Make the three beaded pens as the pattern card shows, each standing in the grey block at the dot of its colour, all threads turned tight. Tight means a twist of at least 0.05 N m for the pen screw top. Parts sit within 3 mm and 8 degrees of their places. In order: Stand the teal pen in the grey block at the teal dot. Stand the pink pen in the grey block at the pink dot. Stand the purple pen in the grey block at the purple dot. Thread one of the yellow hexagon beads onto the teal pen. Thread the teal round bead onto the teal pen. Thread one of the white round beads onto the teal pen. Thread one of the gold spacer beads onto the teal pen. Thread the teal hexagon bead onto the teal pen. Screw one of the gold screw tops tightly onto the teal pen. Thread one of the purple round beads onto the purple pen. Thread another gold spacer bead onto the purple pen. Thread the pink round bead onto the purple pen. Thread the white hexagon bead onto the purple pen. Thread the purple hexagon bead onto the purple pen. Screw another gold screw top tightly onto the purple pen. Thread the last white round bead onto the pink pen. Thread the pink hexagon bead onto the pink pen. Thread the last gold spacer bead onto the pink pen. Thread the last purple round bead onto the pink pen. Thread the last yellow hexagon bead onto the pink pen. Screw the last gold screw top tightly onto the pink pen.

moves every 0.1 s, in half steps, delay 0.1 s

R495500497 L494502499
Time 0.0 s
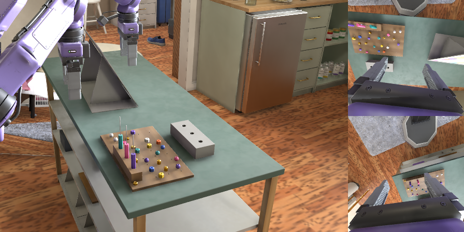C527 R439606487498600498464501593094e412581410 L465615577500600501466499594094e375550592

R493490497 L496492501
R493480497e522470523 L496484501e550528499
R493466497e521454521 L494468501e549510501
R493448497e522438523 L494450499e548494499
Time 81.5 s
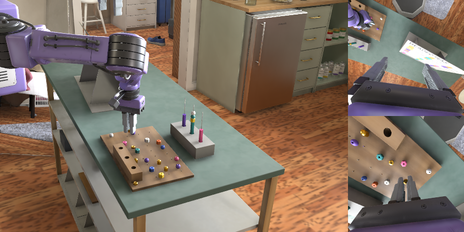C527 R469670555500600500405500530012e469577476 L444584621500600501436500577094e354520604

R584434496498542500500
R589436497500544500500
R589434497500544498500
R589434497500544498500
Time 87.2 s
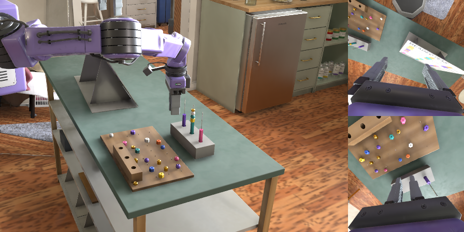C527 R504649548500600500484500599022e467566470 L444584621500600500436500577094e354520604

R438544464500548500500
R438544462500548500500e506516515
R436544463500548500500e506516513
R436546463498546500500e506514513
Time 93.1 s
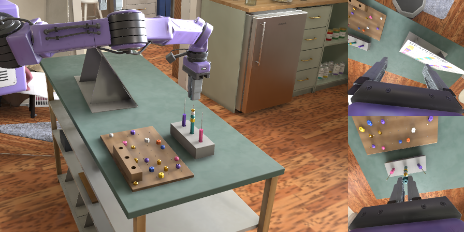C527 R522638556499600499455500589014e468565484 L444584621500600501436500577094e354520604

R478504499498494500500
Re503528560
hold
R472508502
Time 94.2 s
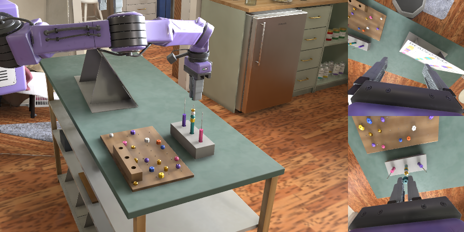C527 R522638556500600500455500589014e468566484 L444584621500600501436500577094e354520604

R472514504
R471522506
R471528506
R472528504
R474528502
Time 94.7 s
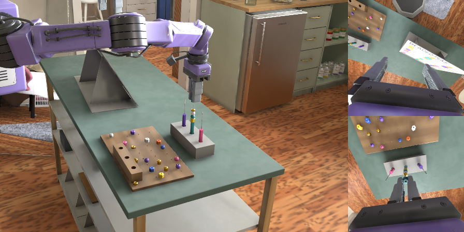C527 R522640556500600500455500589014e469566484 L444584621500600501436500577094e354520604

R474528500
R474528500
R476526501
R476524501
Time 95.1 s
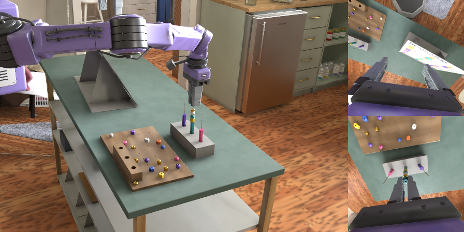C527 R522644556500600500455500589014e469567485 L444584621500600501436500577094e354520604

R476520501
hold
hold
hold
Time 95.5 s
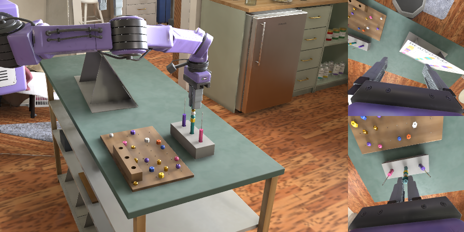C527 R523646556500600500455500589014e469568486 L444584621500600501436500577094e354520604

hold
R470506502
R470506502498492502510
R470506502498492502506
R472504502
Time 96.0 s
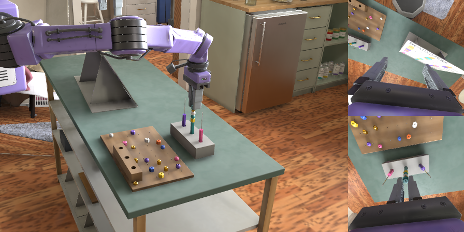C527 R522646556500600500455500589025e469568485 L444584621500600501436500577094e354520604

R472494502
R470482500
R456470486498488502500
R439468468498482500500e500500498
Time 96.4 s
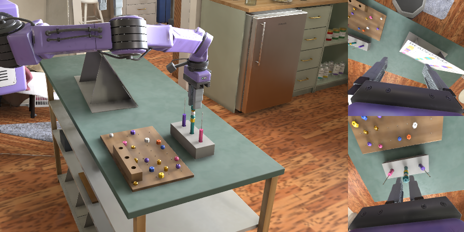C527 R522645556500600500455500589020e469568485 L444584621500600501436500577094e354520604

R428488450500470500500
R426516436500460500500
R433540431498452502500
R443556429498450502500
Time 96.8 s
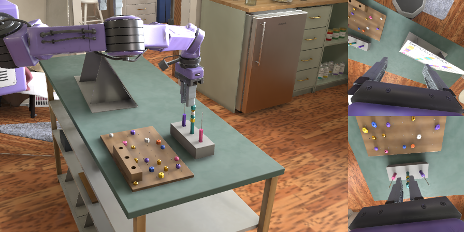C527 R515642550501600501444500583020e468566474 L444584621500600500436500577094e354520604

R452562430498450502500
R459562429498450500500
R459562429498450500500
R459562427498450500500e498534486
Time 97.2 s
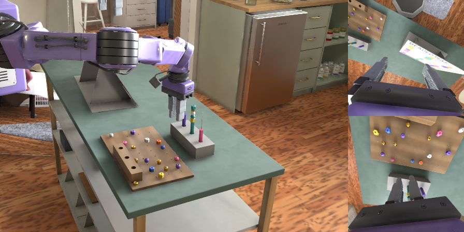C527 R507651540500600500424500565020e465570463 L444584621500600500436500577094e354520604

R459562427500450500500
R459562429500450500500
R459564429500456500500
R462566433498464500500
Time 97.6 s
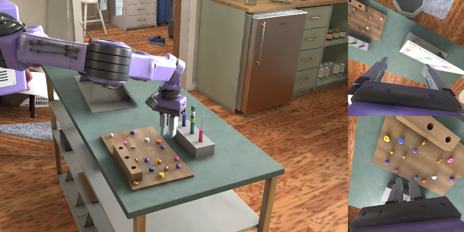C527 R501660530501600500409500541020e462576453 L444584621500600500436500577094e354520604

R467558442498476500500
R476546457
R482530472
R490516483
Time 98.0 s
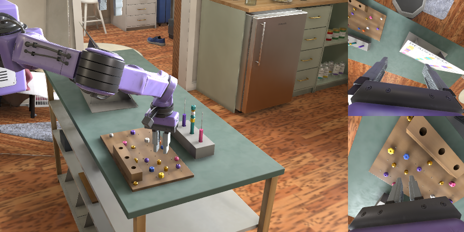C527 R496670521501600500403500525020e458578447 L444584620500600501436500577094e354520604

hold
hold
hold
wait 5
R497516494
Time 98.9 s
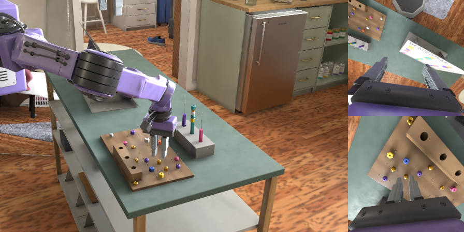C527 R495672520500600500403500525020e458579446 L444584621500600501436500577094e354520604

R497532494
R495540493
R495536495
R495526495
